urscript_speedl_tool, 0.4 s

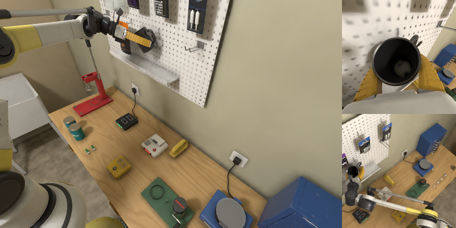R -103 301 842, 91 39 14, 25 -25 -94, 77. Camera 921, 3 69 72, 100 -4 0

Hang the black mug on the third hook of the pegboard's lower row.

speedl(in_tool([-0.018, 0.027, 0.032, -0.36, 0.32, -0.52]), a=5)
rq_move(100)
